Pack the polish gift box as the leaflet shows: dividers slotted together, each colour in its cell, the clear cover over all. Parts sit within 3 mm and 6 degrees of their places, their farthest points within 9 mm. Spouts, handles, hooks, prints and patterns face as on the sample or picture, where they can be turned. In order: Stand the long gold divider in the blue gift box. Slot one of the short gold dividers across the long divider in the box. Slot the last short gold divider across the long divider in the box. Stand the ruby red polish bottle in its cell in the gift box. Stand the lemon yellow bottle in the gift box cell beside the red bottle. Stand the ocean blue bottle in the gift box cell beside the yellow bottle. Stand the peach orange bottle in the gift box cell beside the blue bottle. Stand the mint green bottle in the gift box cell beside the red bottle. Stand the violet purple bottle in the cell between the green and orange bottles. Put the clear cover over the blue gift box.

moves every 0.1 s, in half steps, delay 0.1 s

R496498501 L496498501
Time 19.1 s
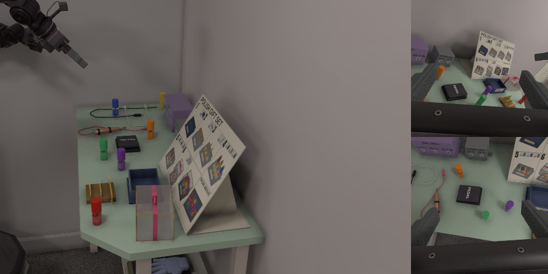C525 R406598589560573533548500412110e333519503 L369604658593508463470457415110e245627649

B501498498
B504492492
B508485483
B512477474
B516470467
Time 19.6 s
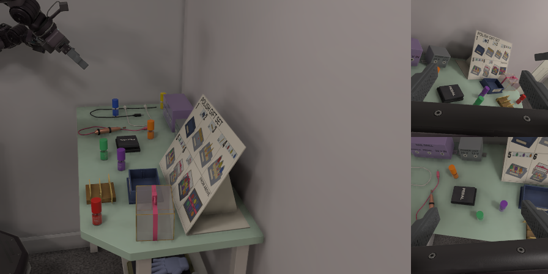C525 R410597582561573531545500411110e334519500 L375604653591508460467457416110e249627649

B519463461
B521458454
B523453449
B525449444
R497498497 L497498497 B526445441
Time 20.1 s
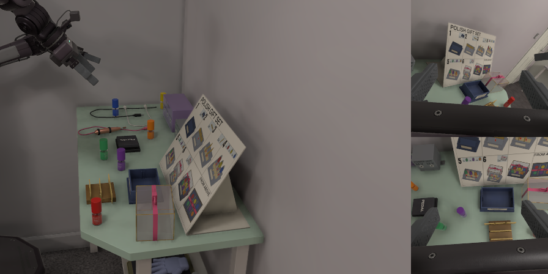C525 R428598545565573520529500404110e338519480 L406604621583508445453457423110e279627640

B527443439
B527442437
B527442437
B527443438
B527445440
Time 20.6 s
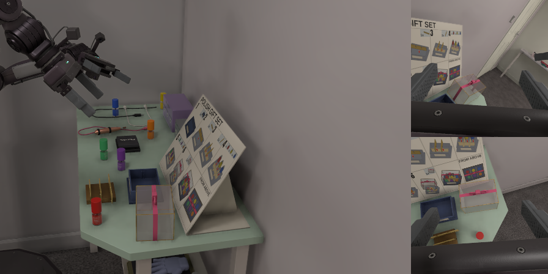C525 R442598489568573504505500400110e338519448 L438604568567508427436457436110e318627618

B525448443
B523451447
B521456452
B519462458
B516469465
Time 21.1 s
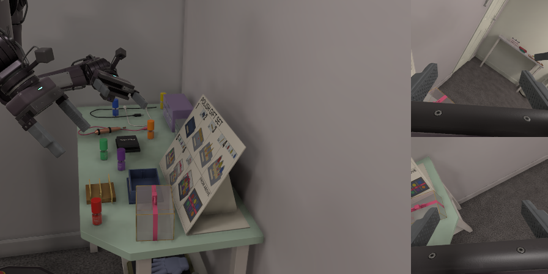C525 R442598440567573490484501401110e331519421 L455604518551508414424457451110e349627590

B513476473
B510483481
B506490489
hold
hold
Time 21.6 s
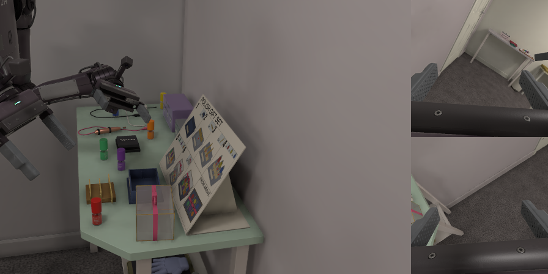C525 R439598422566573484476501403110e327519409 L459604499544508411421457457110e360627577

L493508512500500500460 B500500500
L490524517502502499460
L484550525510506499460
L477568537518508499500e489502542
L472580551526512497460e491500550
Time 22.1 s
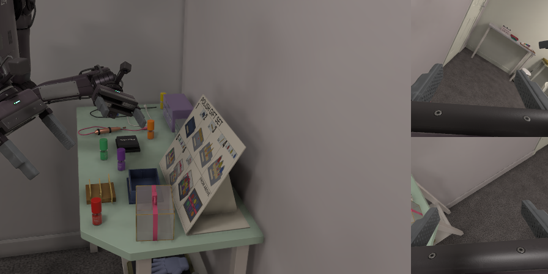C525 R439598422566573484476500403110e327519409 L456612504541513410419460457089e359627581

L467584556530514496460e498496556
L467586554532516496460e501494558
L469586554534516495465e502494555
L471586553533516493500e499492552
L469586554531516494500e501486564
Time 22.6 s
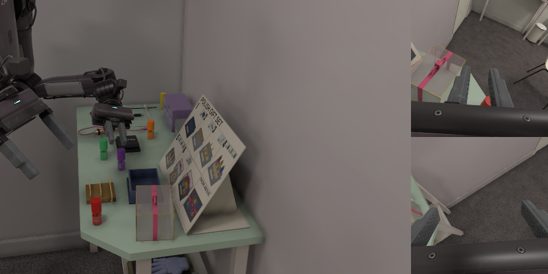C525 R439598423566573484476500403110e327519409 L447639520529540413411478460018e357625598

L469586554531516494500e501480572
L469584556533514493500
L470584558533514493500
L471582555529514492500
L476572548521512494500
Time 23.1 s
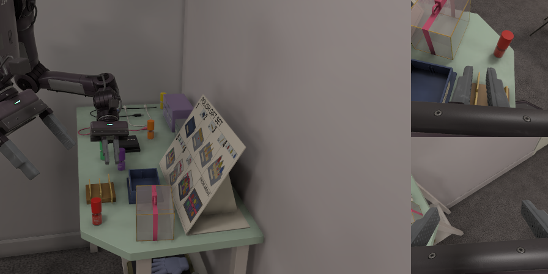C525 R439598423566573484476500403110e327519409 L440660534522562424405494468018e356621612

L479558539515506496500
L484540527508502498500e494488522
L490522517e502490522
L496508509e503494512
L497502503500500500500
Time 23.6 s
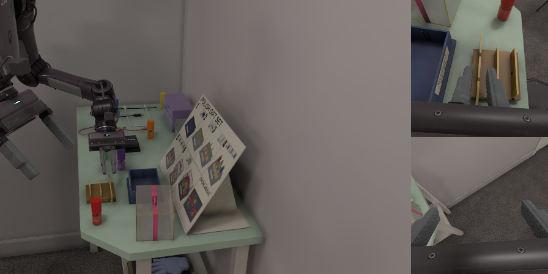C525 R439598423566573484476500403110e327519409 L436672542520568430404500472018e354618619

hold
hold
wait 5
L502506491e512498505
L504516482e521498509
L505526480e525498508
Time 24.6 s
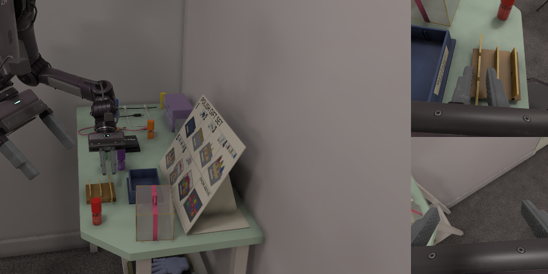C525 R439598422566573484476500403110e327519409 L436673541520568430404500472018e355617620

L505530480e524498506
L504524484e519498503
L500518492e513498503
L497508497
hold
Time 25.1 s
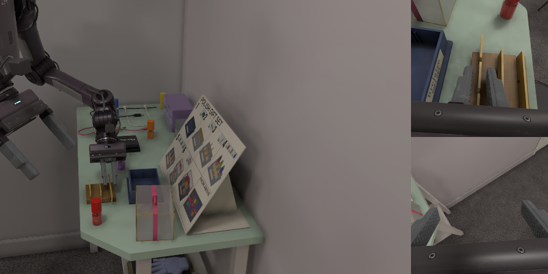C525 R439598422566573484476500403110e327519409 L438680536520568430404500472018e360617621

hold
L498500501499500498482
hold
hold
L499498502
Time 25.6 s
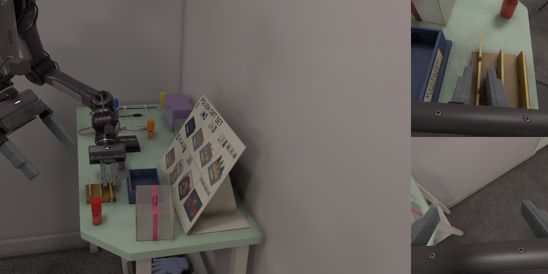C525 R439598422566573484476500403110e327519409 L438681536521568430404500472015e360617621

hold
hold
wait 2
L499488502
L499478502e513490517
L501468502e519484526
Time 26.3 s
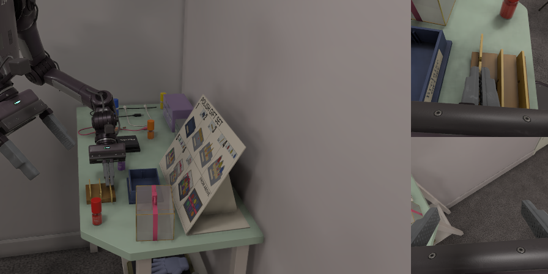C525 R439598422566573484476500403110e327519409 L438679536521568430404500472002e361615623

L507458502500502500500
L525452510500504500500
L549452520500506500500
L569472525501506502500
L580496528500506500500
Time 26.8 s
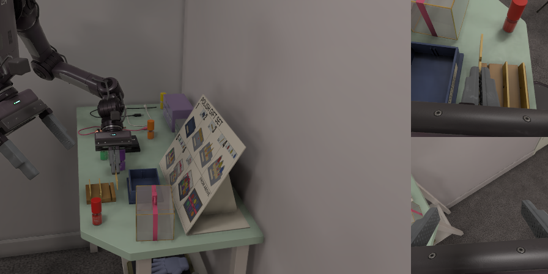C525 R439598422566573484476500403110e327519409 L446668539518568429403501475002e372613626

L573508526500506500500
L557512520
L537510515
L519506509
hold
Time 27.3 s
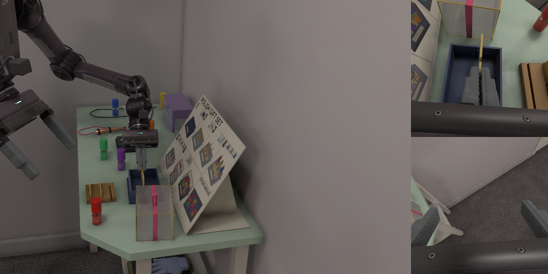C525 R439598422566573484476500403110e327519409 L463670544516568429402500478002e384611622

L501500502
hold
hold
hold
L498502501498502501500
L498506501
